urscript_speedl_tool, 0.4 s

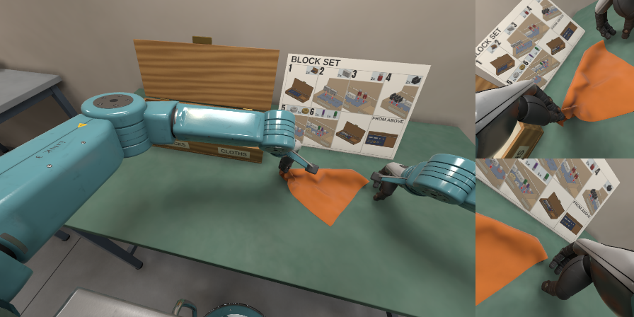R 405 461 290, 0 100 0, 51 0 86, 28, tips 16 25 124, 21 69 125, 3 68 126. L 139 429 348, -2 100 -3, -53 -4 -85, 0, tips 12 -49 123, 21 -43 123, 2 -53 126. Base. Head 12 48. Camera 491, 0 74 67, 100 0 0

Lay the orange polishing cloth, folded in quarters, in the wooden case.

speedl(in_tool([-0.029, 0.009, -0.006, 0.00, 0.00, 0.00]), a=5) # right
rq_move(173) # right
set_thumb([-0.002, 0.008, 0.002]) # right
set_index([0.001, -0.004, 0.002]) # right
set_middle([0.000, 0.000, 0.000]) # right
speedl(in_tool([0.000, 0.000, 0.000, 0.00, 0.00, 0.00]), a=5) # left
rq_move(255) # left
set_thumb([0.000, 0.000, 0.000]) # left
set_index([0.000, 0.000, 0.000]) # left
set_middle([0.000, 0.000, 0.000]) # left
set_base([0.000, 0.000, 0.000])
set_head([0.00, 0.00])
